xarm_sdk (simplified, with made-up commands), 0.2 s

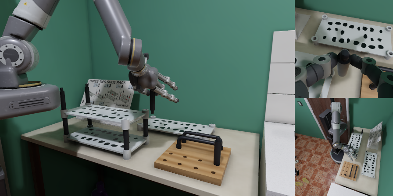R 505 -195 262, 71 36 -60, 45 -89 0, 17, tips 0 -21 175, 30 95 176, 0 19 177, -30 108 170. Camera -94 -797 410, 67 71 -20, 72 -69 -2
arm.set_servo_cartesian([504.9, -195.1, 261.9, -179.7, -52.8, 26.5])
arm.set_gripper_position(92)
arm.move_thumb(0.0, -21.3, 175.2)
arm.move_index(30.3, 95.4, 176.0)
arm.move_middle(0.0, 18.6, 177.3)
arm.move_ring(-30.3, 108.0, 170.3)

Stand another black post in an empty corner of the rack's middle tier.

arm.set_servo_cartesian([510.0, -158.9, 279.8, -179.4, -53.0, 26.6])
arm.set_gripper_position(10)
arm.move_thumb(0.0, -6.7, 169.1)
arm.move_index(30.3, 94.4, 176.6)
arm.move_middle(0.0, -3.0, 168.7)
arm.move_ring(-30.3, 109.0, 169.5)
